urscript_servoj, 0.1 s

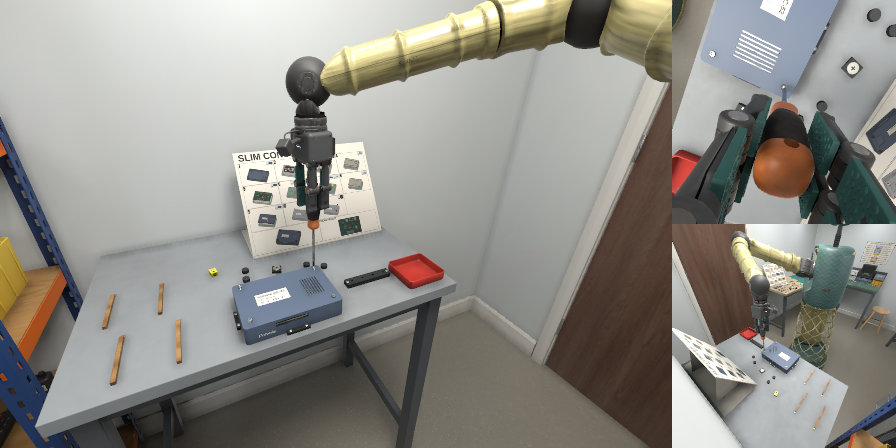R joints 121 51 52 99 107 75 -34, 763 -343 223, 0 0 -100, 96 -28 0, 31. Torso joints 665. Base. Camera 329 110 472, 57 -70 -44, -77 -63 1
servoj([2.1083, 0.8961, 0.9075, 1.7326, 1.8636, 1.3063, -0.5978])
rq_move(185)
set_torso([0.665])
set_base([0.000, 0.000, 0.0000])

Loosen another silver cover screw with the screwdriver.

servoj([2.1305, 0.8851, 0.8710, 1.7353, 1.8809, 1.2858, -0.1403])
rq_move(206)
set_torso([0.666])
set_base([0.000, 0.000, -0.0002])
